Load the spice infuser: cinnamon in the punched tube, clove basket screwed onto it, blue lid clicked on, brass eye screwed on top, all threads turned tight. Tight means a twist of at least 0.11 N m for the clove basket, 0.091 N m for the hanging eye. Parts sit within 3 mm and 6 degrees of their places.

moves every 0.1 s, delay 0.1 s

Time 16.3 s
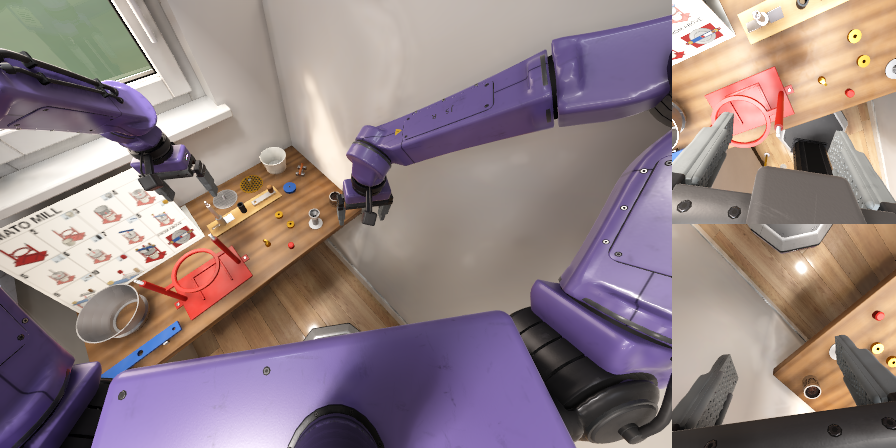C560 R516624326500600500401500486094e576519295 L411613336500600500599500514094e431511270 E492560

hold
B498500494
B494500479
R501500499 B490500460
L503499499 B487501447
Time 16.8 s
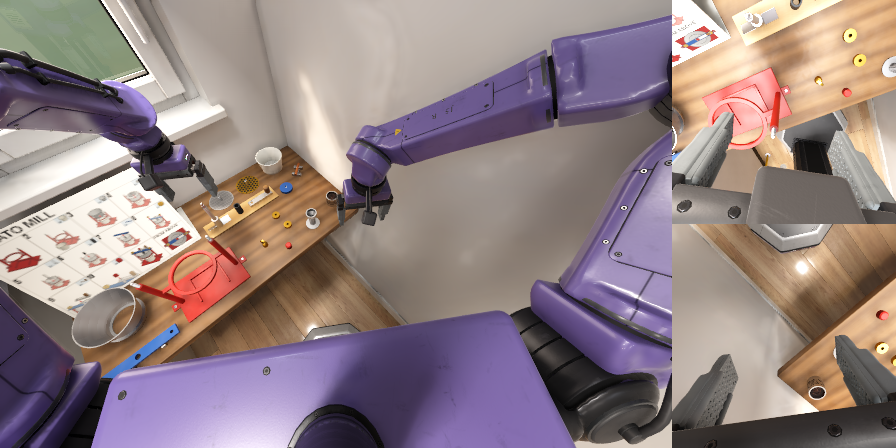C560 R516624326500600500401500486094e575519297 L411613336500600500599500514094e431511268 E492560

L504498499 B487501447
B489500459
B494500480
B498500489
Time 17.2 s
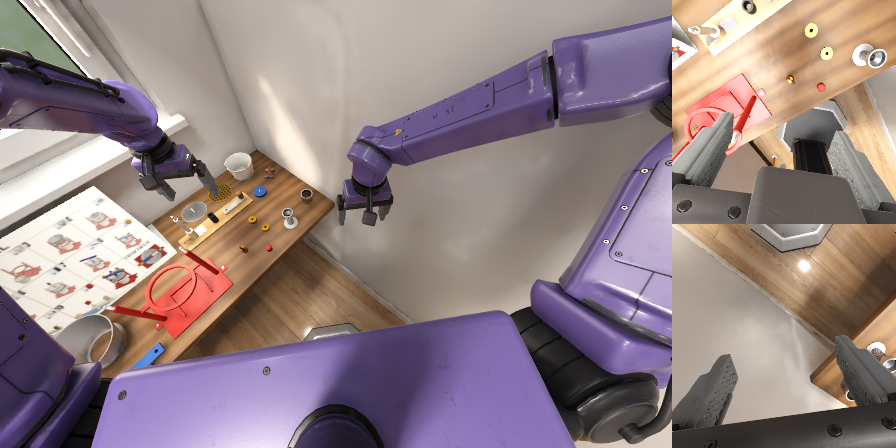C560 R516624326499600500401499486094e575519296 L410612336500600500599500514094e430511270 E492560

R495500502 L494502501 B500500482
R498500502 L498502501 B499500463
R503500500 B499500447
R506500499 L507498500 B498500436
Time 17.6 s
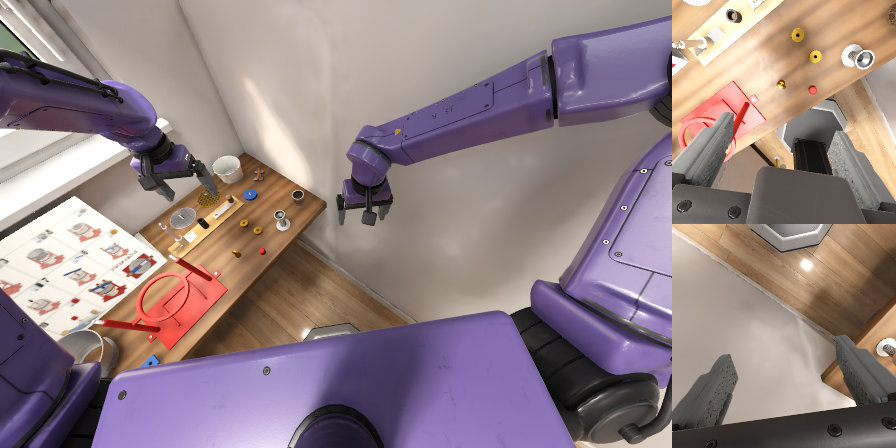C560 R517624326500600500401500486094e577519295 L411613336501600500599499514094e433511269 E492560

B498500430
B497500429
B498500433
B498500442
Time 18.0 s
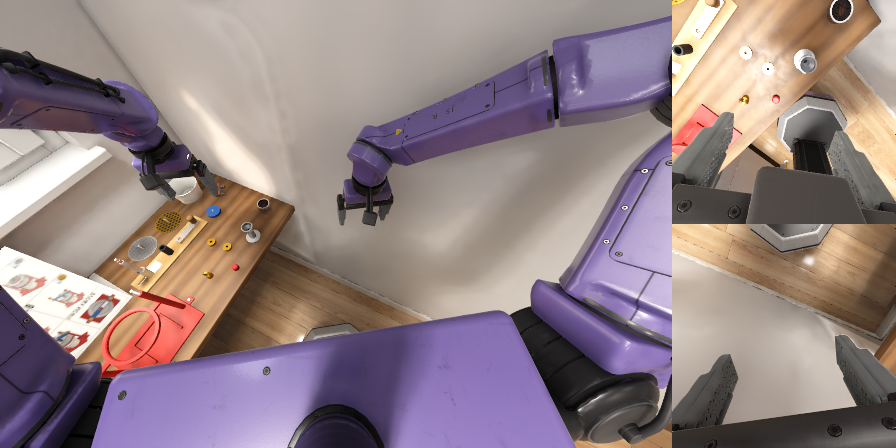C560 R516624326500600500401500486094e576519295 L411613336500600500599500514094e431511270 E492560

B499500454
B499500470
L499499499 B500500487
R498500500 L497500498
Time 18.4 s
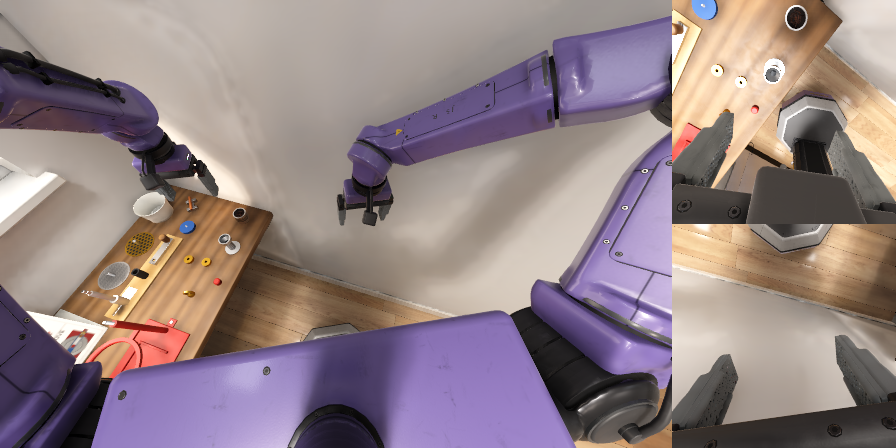C560 R516624326500600500401500486094e575519295 L411613336500600500599500514094e431511270 E492560

hold
hold
hold
hold
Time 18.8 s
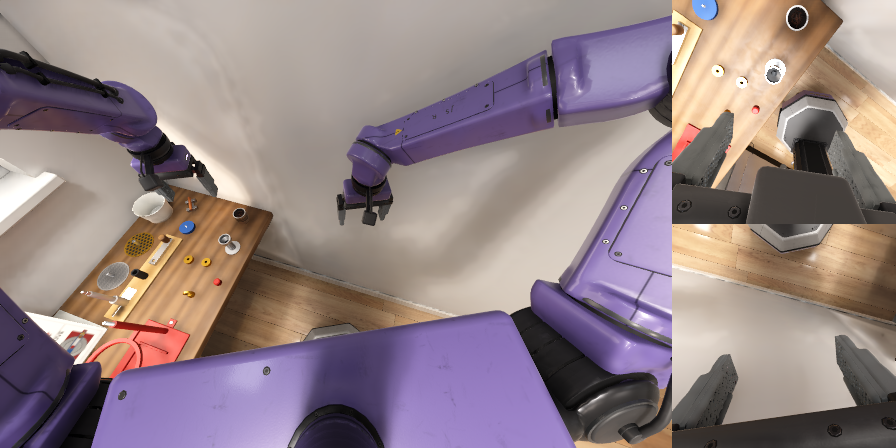C560 R516624326500600500401500486094e576519295 L411613336500600500599500514094e432511270 E492560

hold
R500503500e500503500 L500503500e500503500
R499509500e500509500 L499509500e500509500
R499517500e500517500 L499517500e500517500
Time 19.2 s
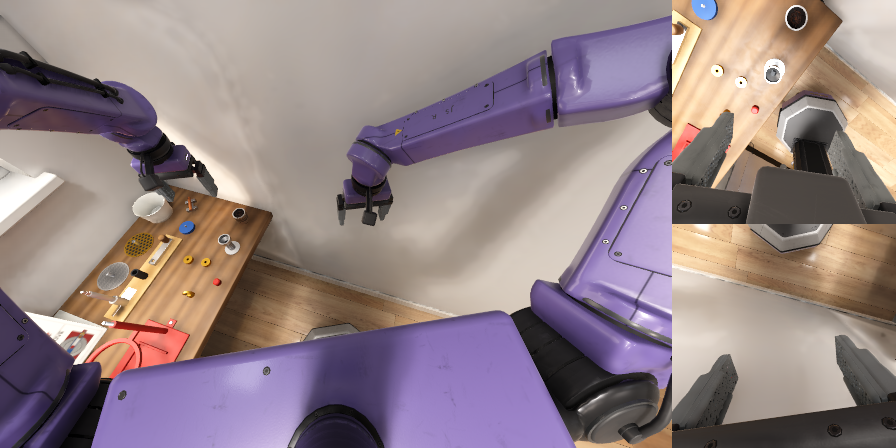C560 R516625326500600500401500486094e576519296 L411613336500600500599500514094e431510270 E492560

R500524500e500523500 L500524500e500523500
R501530500e499527502 L500530500e500527502
R501531500e499528502 L500531500e499528502
R500530500e499528502 L500531500e499528502
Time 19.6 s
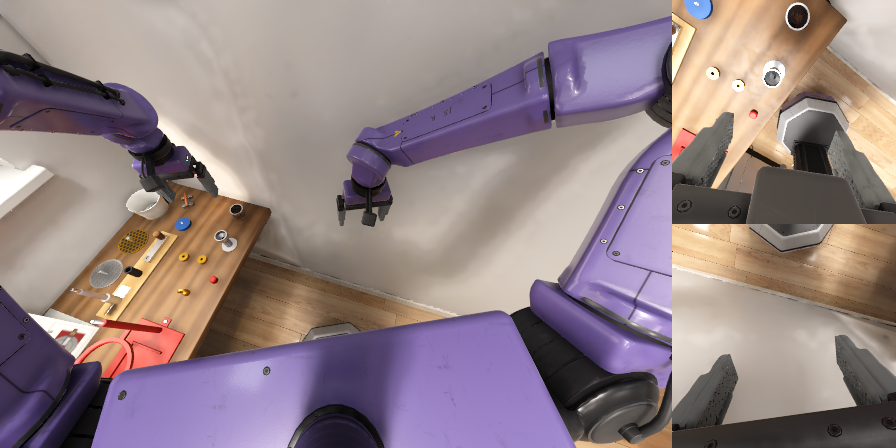C560 R516626326500600500401500486094e575520296 L410614336500600500599500514094e431511270 E492560

R500528500e500527501 L500528500e500527501
R500525499e500526500 L500525499e500526500
R500525499e500526500 L500524499e500525499
R500525500e500526500 L500525500e500525499
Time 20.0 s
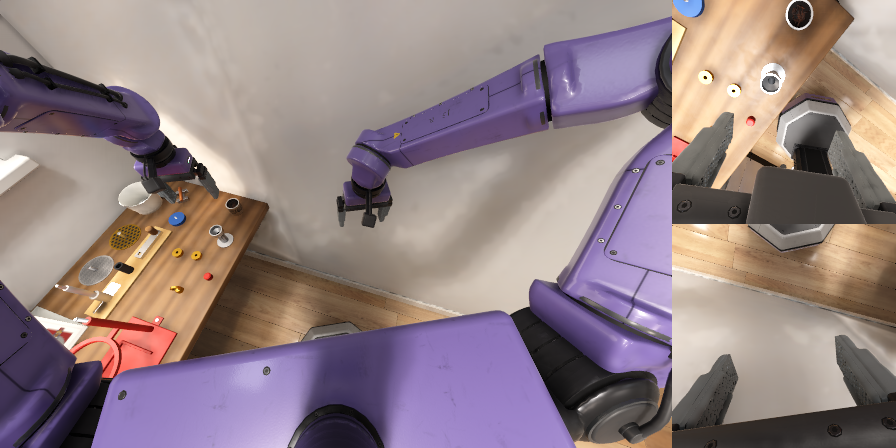C560 R516626326500600500401500486094e575520296 L411615336500600500599500514094e431511270 E492560

R500526500e500526500 L500526500e500526500
R500526500e500526500 L500526500e500526500
R500526500e500526500 L500526500e500526500
R500525500e500526500 L500525500e500526500
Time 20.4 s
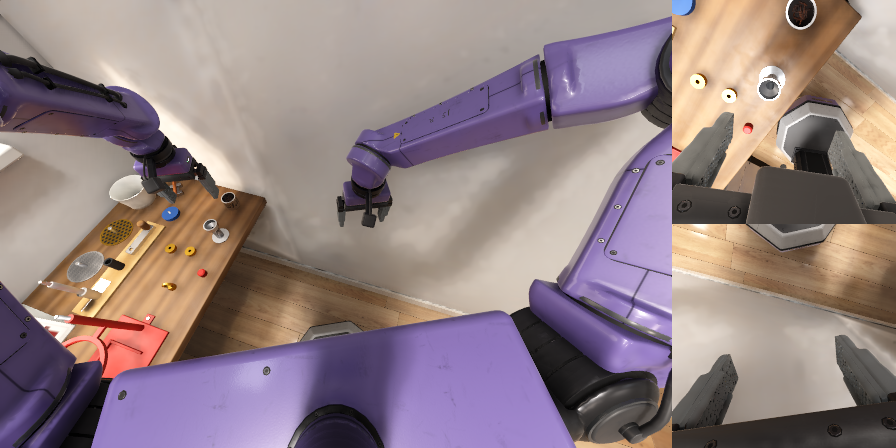C560 R516626326500600500401500486094e575520296 L411615336500600500599500514094e431511270 E492560

R500525500e500526500 L501525500e500526500
R500525500e500526500 L500525500e500526500
R500523500e501525498 L500523500e501525498
R500518500e502522496 L500518500e501522497
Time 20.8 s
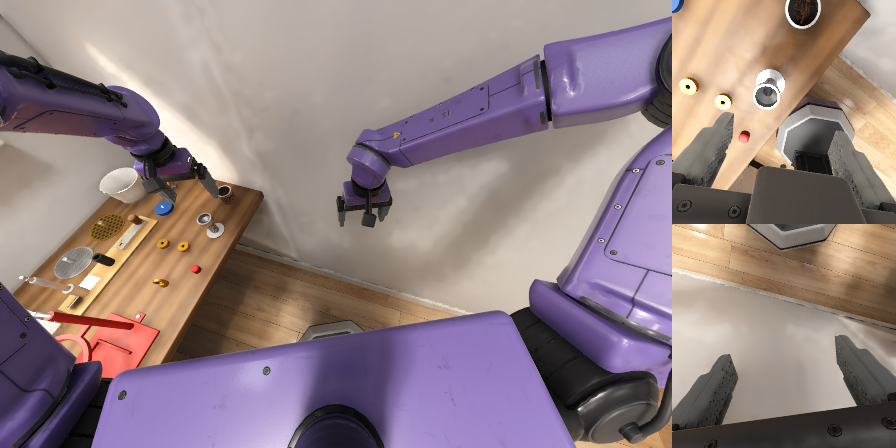C560 R516626326500600500401500486094e575519296 L411614336500600500599500514094e431510270 E492560

Re502514497 Le501514497
hold
hold
hold
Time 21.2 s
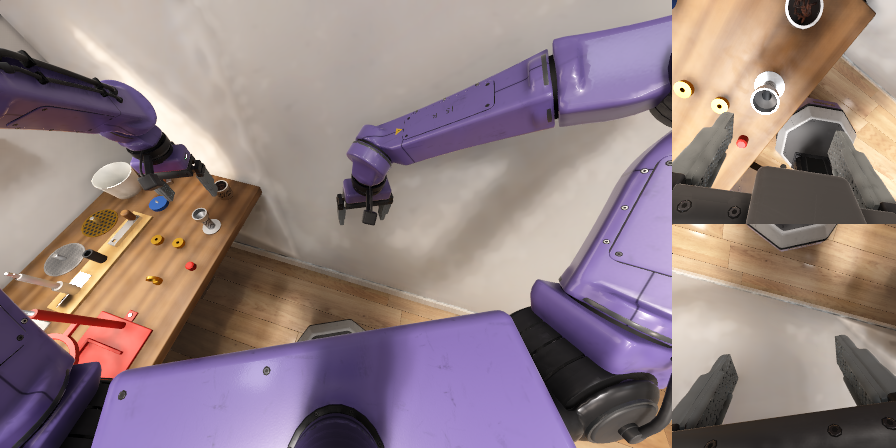C560 R516624326500600500401500486094e576519295 L411612336500600500599500514094e431511269 E492560

R500501500
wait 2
E513496
E539488
E574478
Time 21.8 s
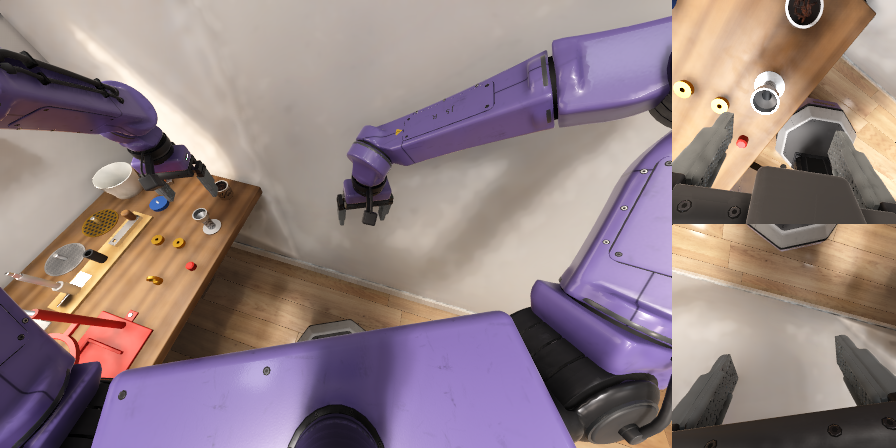C560 R518625325500600500401500488094e577519294 L413613338500600500599500512094e432511271 E493560

E607468
E629461
E636459
E627461
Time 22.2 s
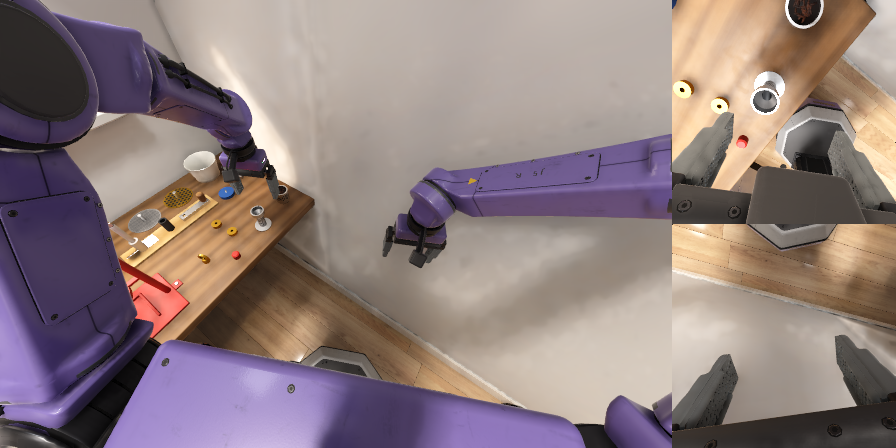C552 R555627307500600500405500531094e596522253 L465615363500600500595500469094e454513294 E518552

E603469
E567480
hold
hold
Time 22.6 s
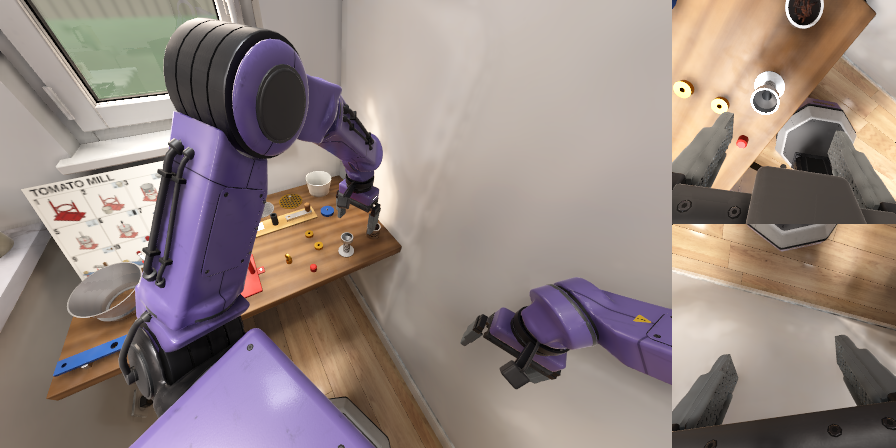C545 R581629276500600500426500567094e596524211 L521618364500600500574500433094e484516305 E542545

hold
hold
hold
hold
R491499512499509501466 L499504513502498498460
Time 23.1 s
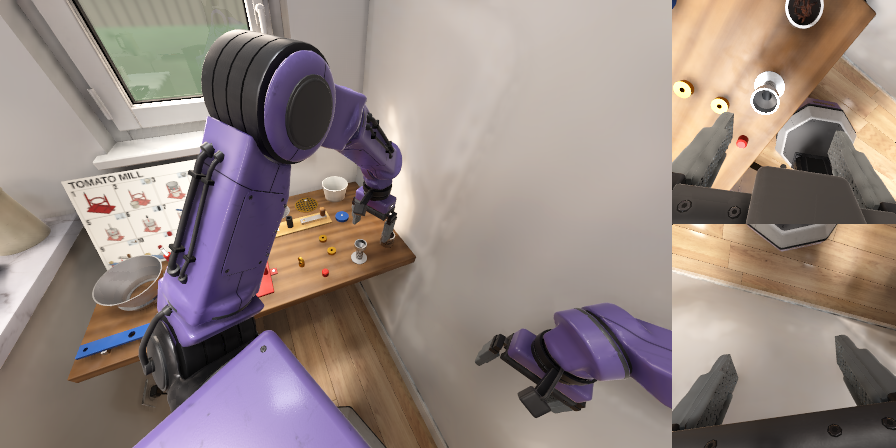C545 R583630274500600500428500569094e596524208 L525618363500600500573500431094e486516306 E543544

R482497525498520502500 L497508528505496496460
R472496539497530504500e485504539 L496514544508494493460
R466495548496537505500e481507543 L495516555510493492477
R462495553497540506500e479509544 L494518560511493491500
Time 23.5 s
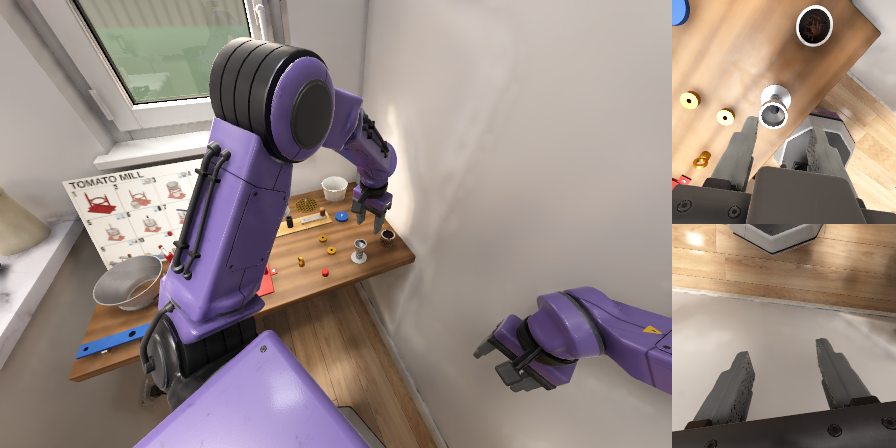C545 R576629283497600498446500584060e591526219 L524621373505600506576500435037e485519312 E543544

R461494554498541507500e479511542 L494517562512493491500
R461493554500542507500 L495517562512492491500
R461493555500542507500 L495517563513492491500
R461494556501542507500 L494517564513492492500
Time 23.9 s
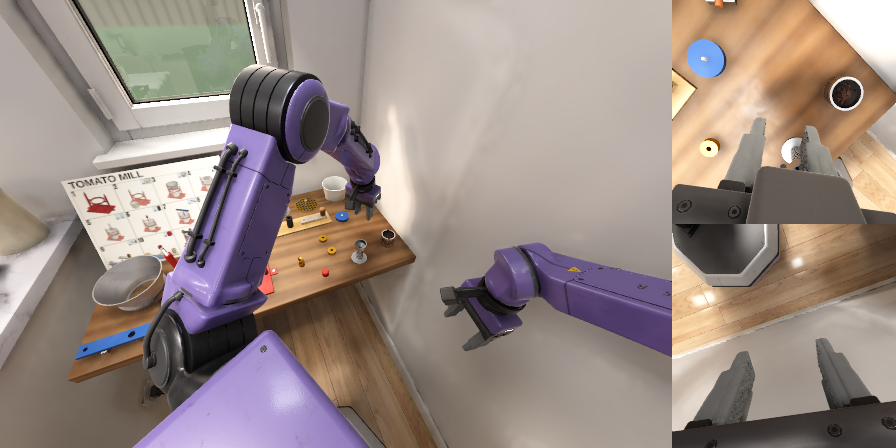C545 R563627301488599499492501600060e584529233 L523627393514597519581500442035e484527322 E543544

R461494557502542507500 L494517564513492492500
R461494557503542507500 L494517561513492492500
R462493557504542507500e482521527 L494518557513492493500
R462493558506540508500e488526525 L495519548511493494500
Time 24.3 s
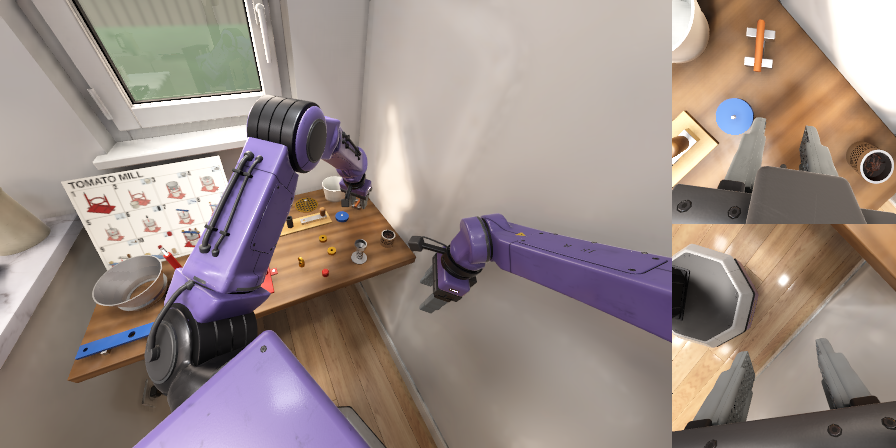C545 R550625320482598507540501592060e576535244 L521633415520592535586500450035e483538332 E543544

R462495558509537511500e494529522 L496520538509495495500
R462499559516527517500e505533517 L498520524
R461504560524518523500 L499519513
R463513557530511527500 L500513506
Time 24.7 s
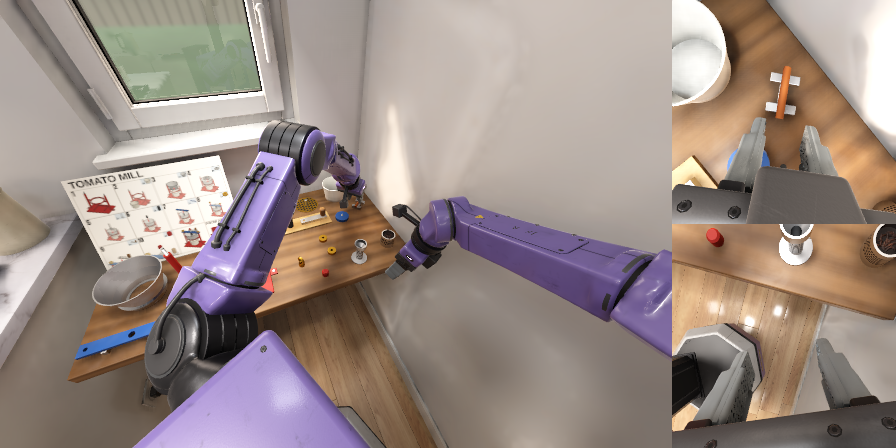C545 R537623340474593527572500569060e576546250 L519640427523587544589500454035e482547337 E543544

R466523553533509528500
R473534543534508527500
R480542533533508525500
R488542520530507521500
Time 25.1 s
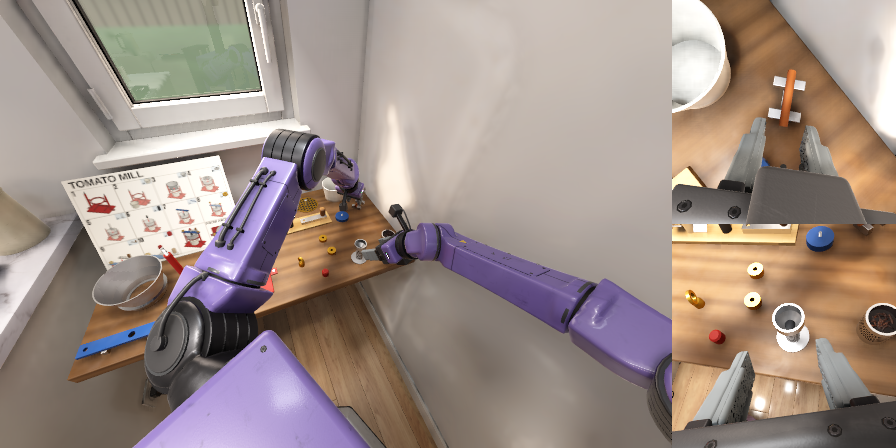C545 R524634359452561563580501560060e583568254 L519642428523587544589500454035e482548338 E543544

R495539511524506516500
R500534505516504510500
R502528502
R502518500
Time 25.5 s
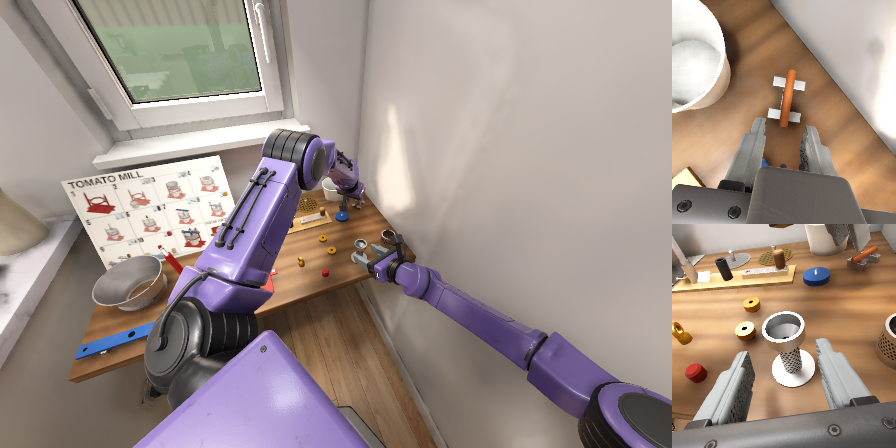C545 R522645362448539576583501556060e586596249 L519642428523587544589500454035e482548338 E543544

R502509499501501500500
R501503499
hold
hold
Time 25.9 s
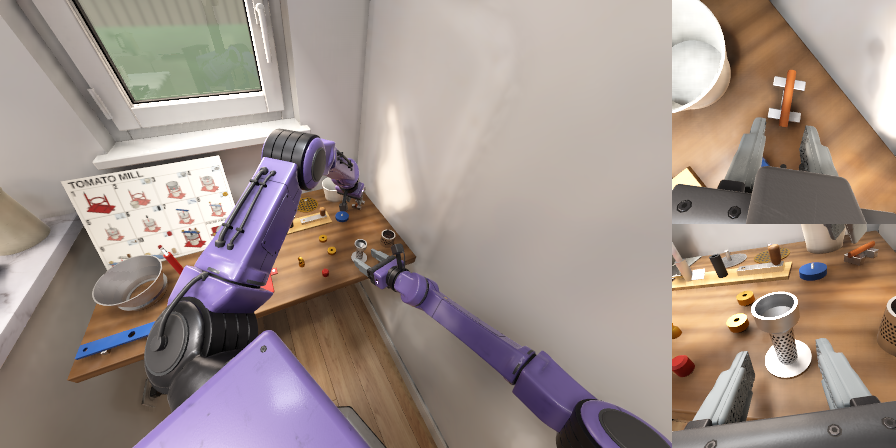C545 R523648362449538577583500555060e586599248 L519642428523587544589500454035e482548338 E543544

L501509501
L502519502
L502524503
L502523504
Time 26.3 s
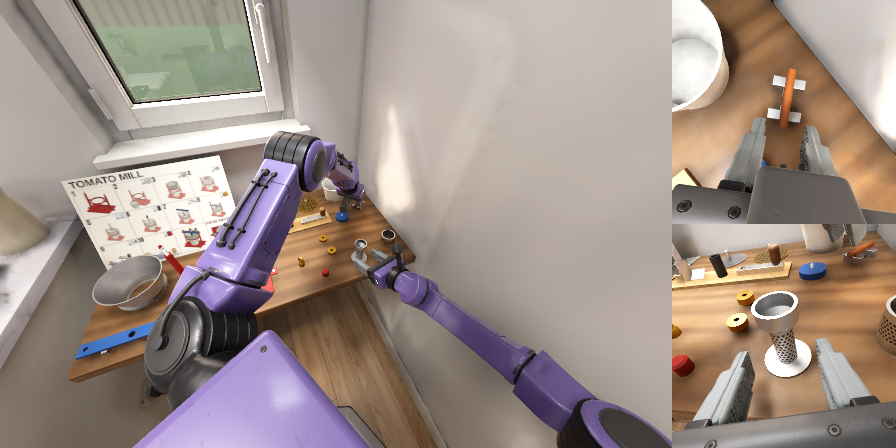C545 R523648362449538577583500555060e586599249 L520647429523587544589500454035e483552339 E543544

L502518503
L501513502
L501507501
hold
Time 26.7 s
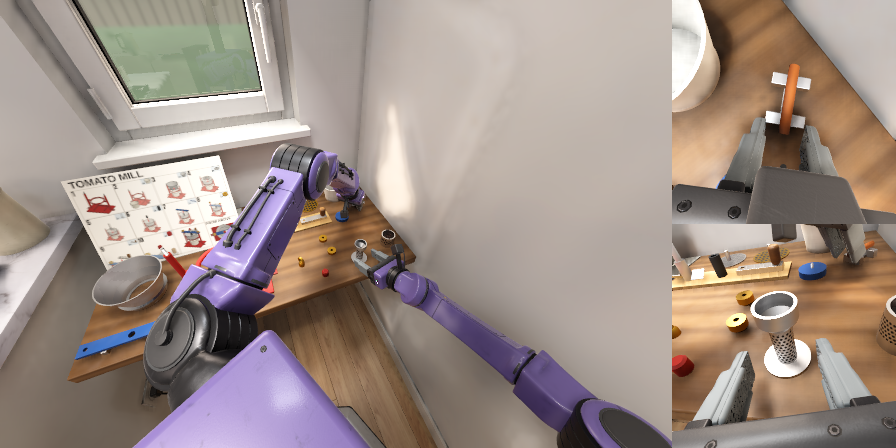C545 R523648362449538577583500555060e586599248 L520652430523587544589500454035e484557341 E543544

hold
L500500500
hold
L500500500500499500472
hold
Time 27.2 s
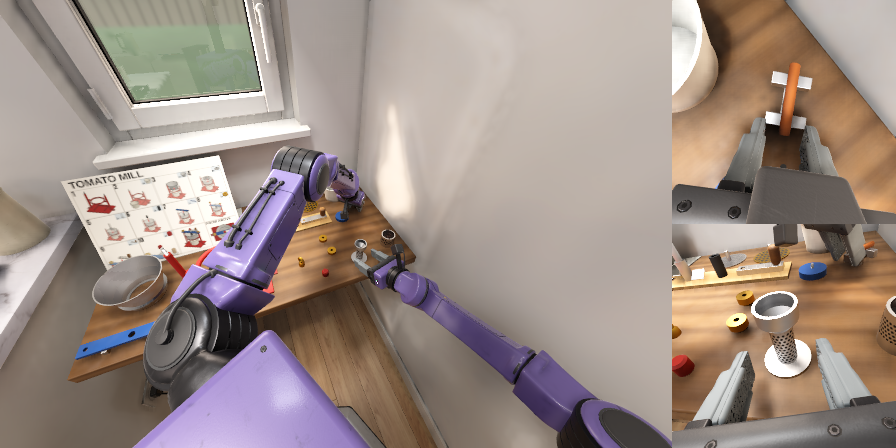C545 R523648362449538577583500555060e586599249 L520653430523587544589500455034e484557341 E543544

hold
hold
L500498499
L499489497496498502500
L498478492491495504500
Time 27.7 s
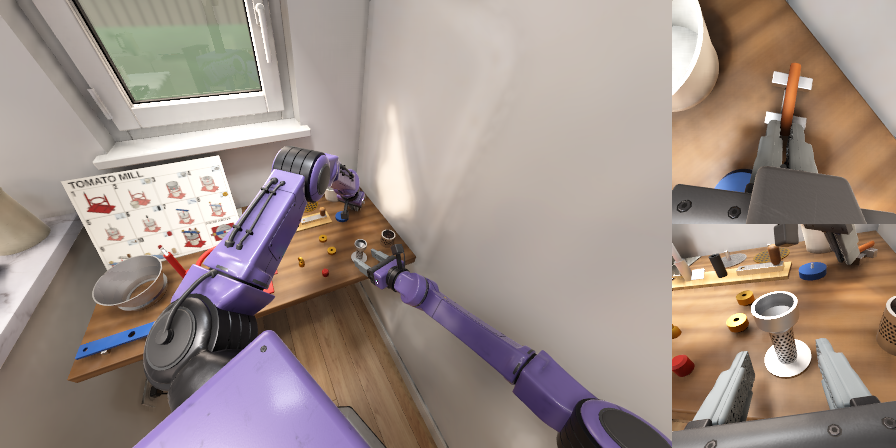C545 R523648362449538577583500555060e586599248 L520652429522587544590500456009e484556340 E543544

L498470480481490508500
L497468465472485511500
L496469451464481513500
L496471441459479512500
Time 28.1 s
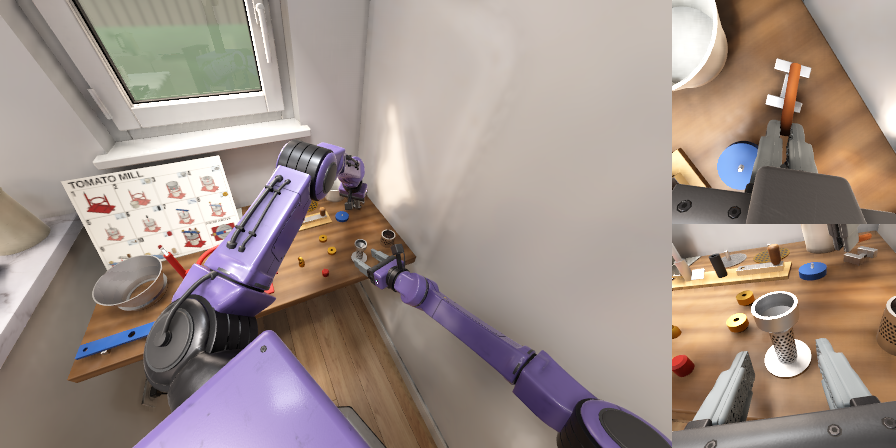C545 R523648362449538577583500555060e586599249 L519642420508598520595499470009e489553337 E543544

L496472435456478510500
L498472433455478507500
L499471432454479504500
L500469433454479501500
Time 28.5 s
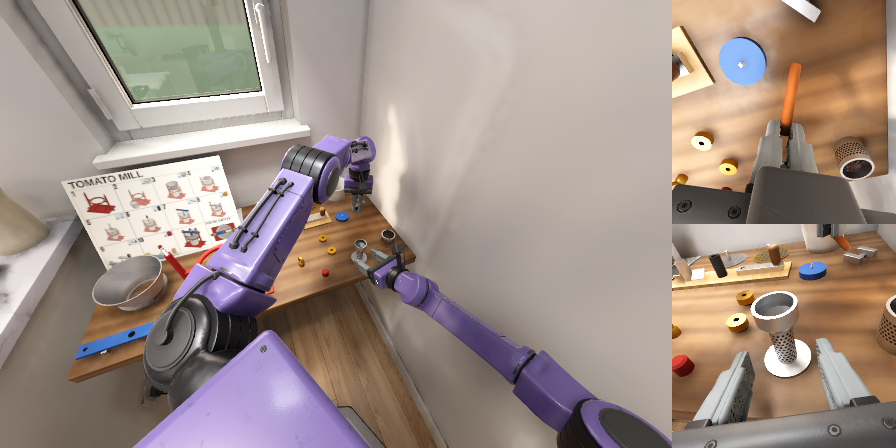C545 R523648362449538577583500555060e586599248 L519634400499597476600499493009e487558340 E543544

L500468435454479498500
L501468438456479496500
L503471444460481494500
L504475452466484493500
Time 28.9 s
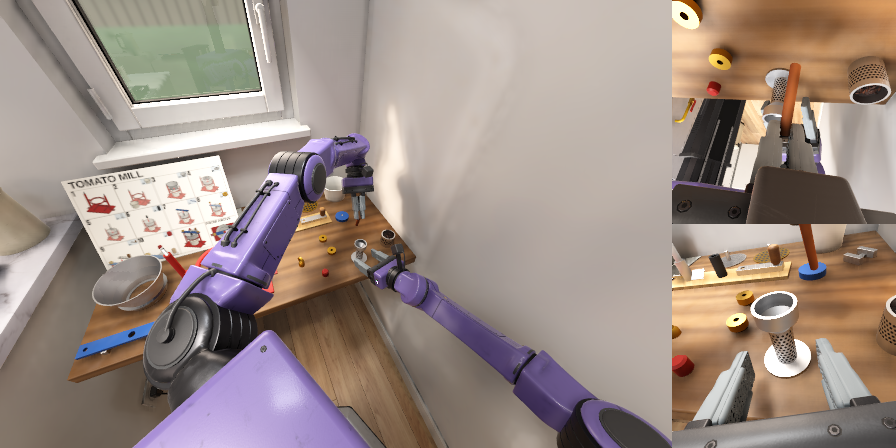C545 R523648362449538577583500555060e586599248 L519623379513573433598500519009e478558343 E543544

L503485463476489494500
L502494473485493496500
L501499483
hold
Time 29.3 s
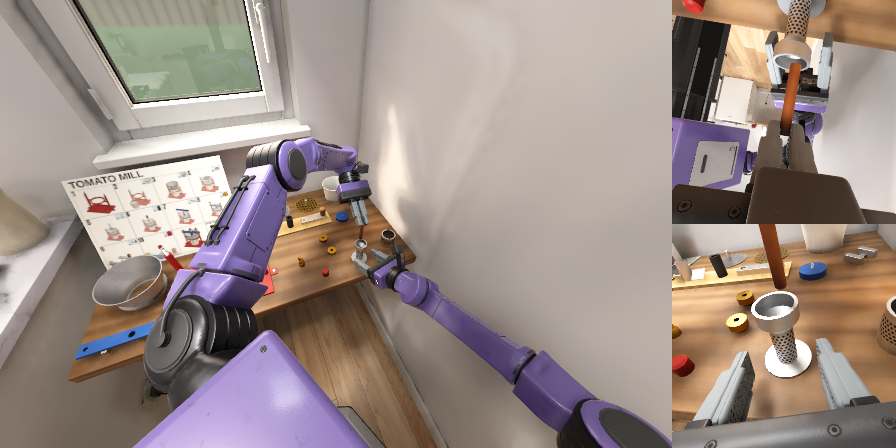C545 R523648362449538577583500555060e586599248 L520619367527552419595500531009e472554343 E543544

hold
L500500500499500499500
hold
hold
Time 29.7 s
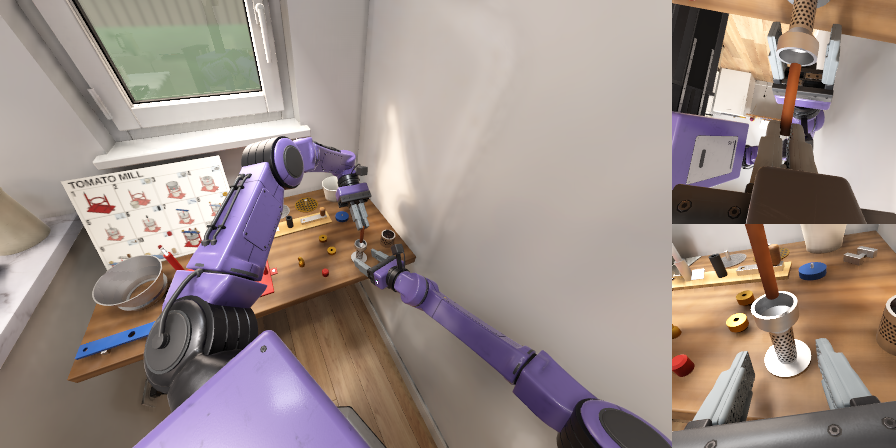C545 R523648362449538577583500555060e586599248 L520619366527550418595500532009e471554344 E543544

hold
L499511499
L498522499
L498532500
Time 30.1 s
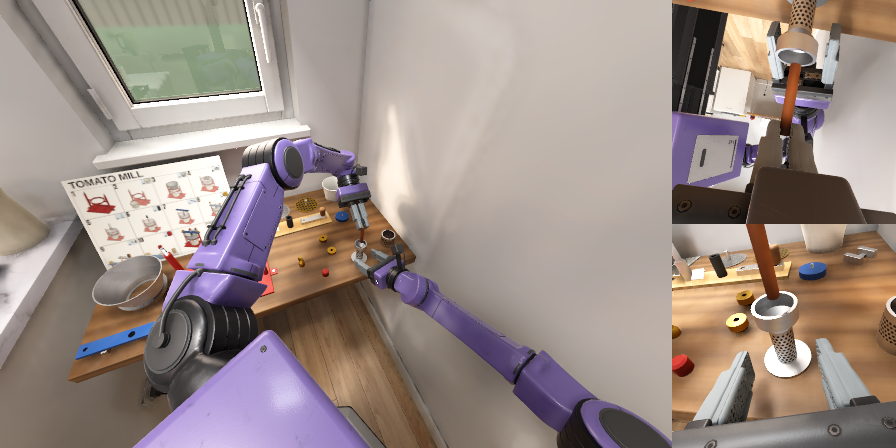C545 R523648362449538577583500555060e586599249 L520622366528550418595500532009e471556344 E543544

L499534500
L500530500
L500523500
L500513500
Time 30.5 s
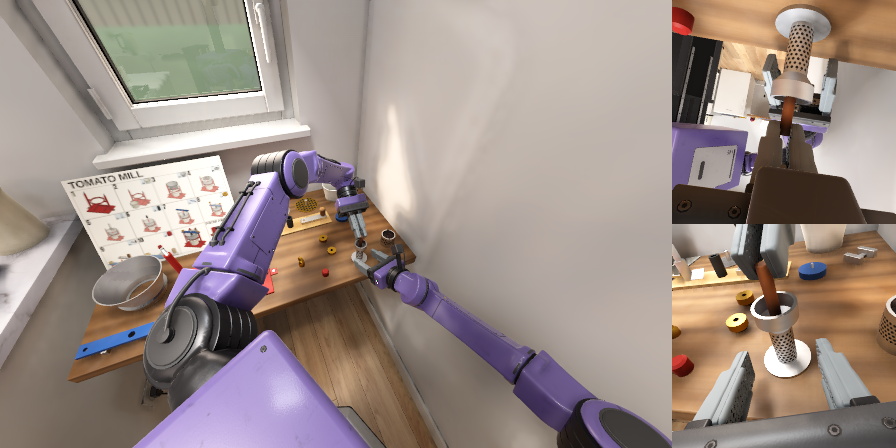C545 R523648362449538577583500555060e586599248 L520632366527549417595500531009e474563345 E543544

L500506500
hold
hold
hold
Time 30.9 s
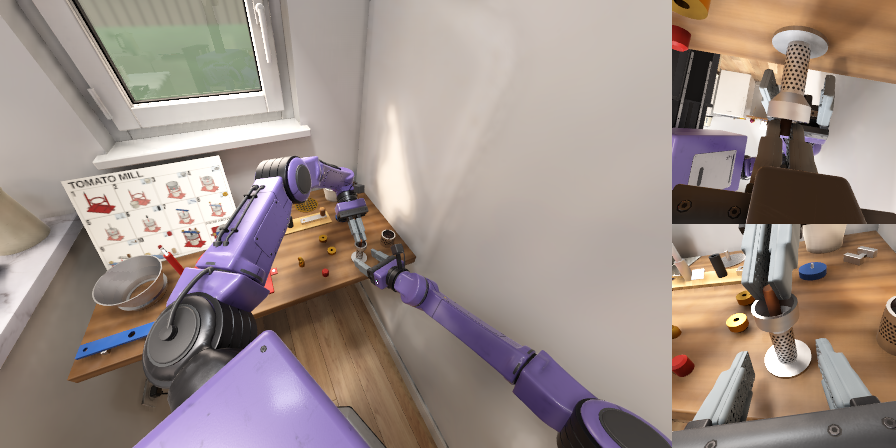C545 R523648362449538577583500555060e586599248 L520634366528550418595500532009e474564345 E543544

L500500500500500500540
L500500500500500500540
L500500500500500500540
L500499500500500500523
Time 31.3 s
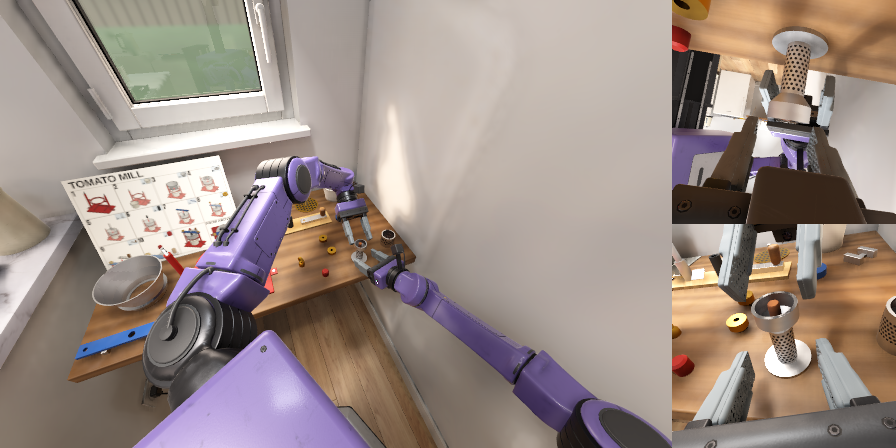C545 R523648362449538577583500555060e586599248 L520634366527550418595500532060e474564345 E543544

hold
hold
L501499500501500501500
L505494502507503502500
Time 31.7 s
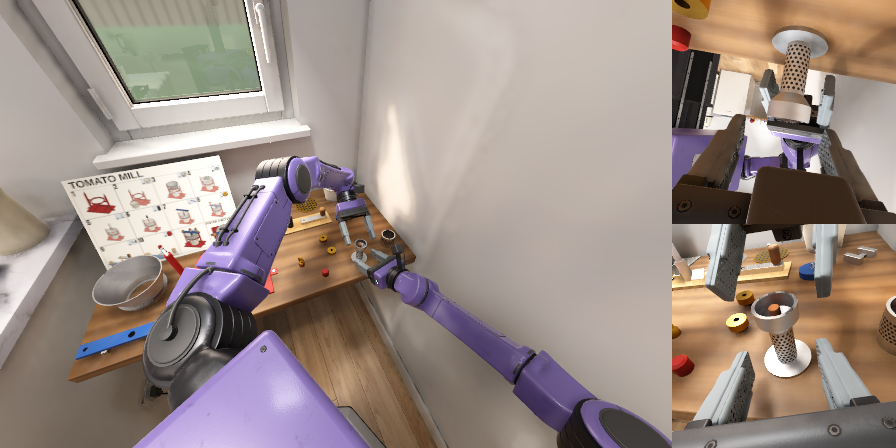C545 R523648362449538577583500555060e586599248 L520633366527550418595500531072e474564345 E543544

L511490506514507504500
L522493513526513506500e534474484
L531501520535518508500
L539508526543521507500
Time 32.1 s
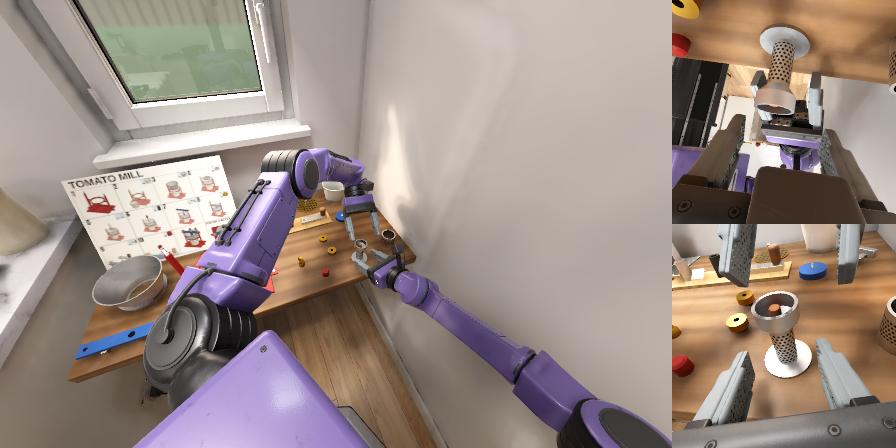C545 R523648362449538577583500555060e586599248 L526632369514570430598499520072e483557341 E543544

L543511530546523505500
L543512531546522502500
L540512530544521499500
L532513525537518497500
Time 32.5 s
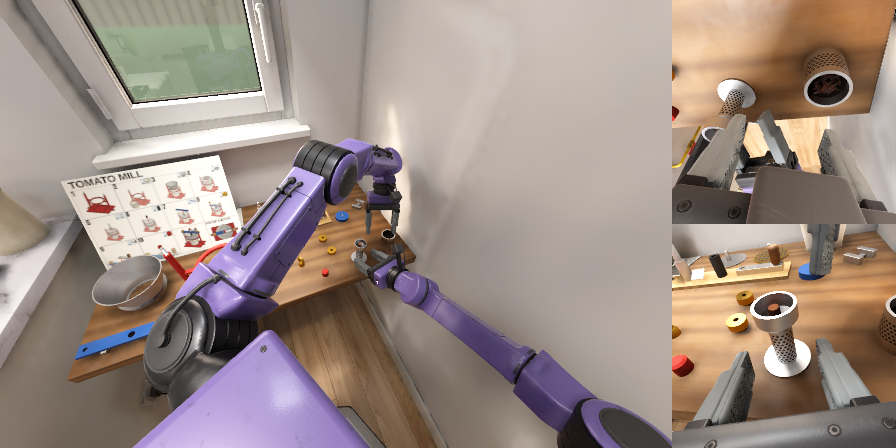C545 R523648362449538577583500555060e586598249 L540636379499596473600500494072e499549330 E543544

L523514518529515497500
L513510511518509498500
hold
L501502502503501499500
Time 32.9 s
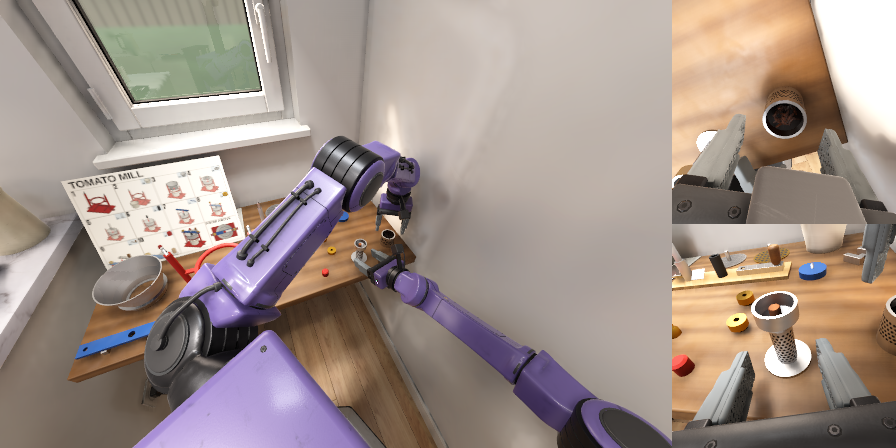C545 R523648362449538577583500555060e586598249 L546639384499600499598501480072e504546323 E543544

hold
hold
L500509499
L500518500
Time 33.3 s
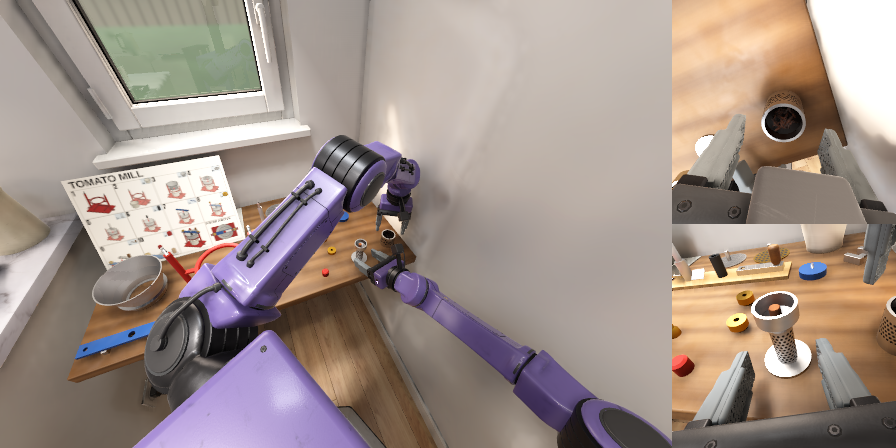C545 R523648362449538577583500555060e586598249 L546640384500600500598500480072e505546323 E543544

L499524500
L499523500
L499518500
L500513499
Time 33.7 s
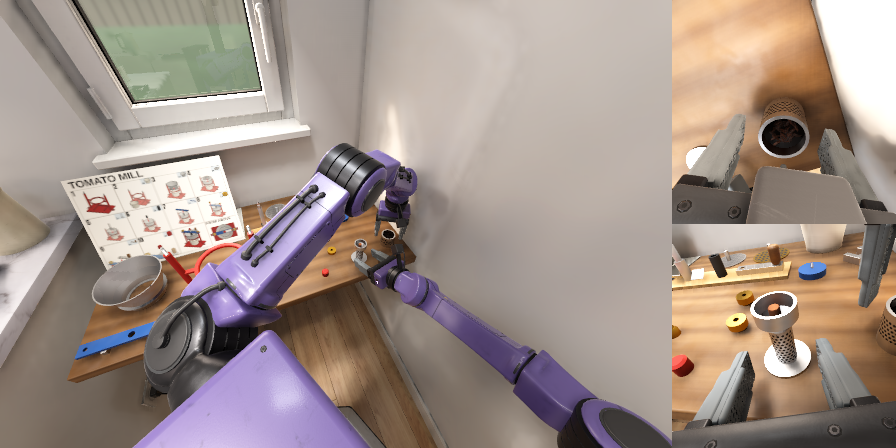C545 R523648362449538577583500555060e586598248 L546648384500600500598500480072e506550324 E543544

L500507500
hold
L500501500
hold
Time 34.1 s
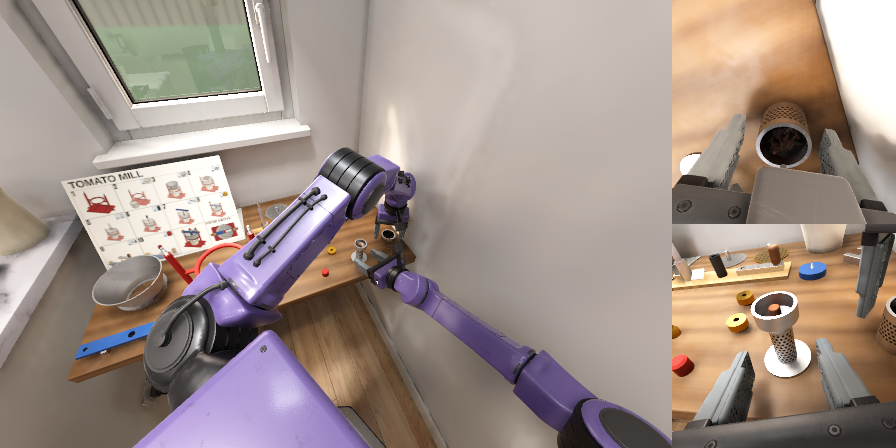C545 R523648362449538577583500555060e586598248 L546650384500600500598500480072e506551325 E543544

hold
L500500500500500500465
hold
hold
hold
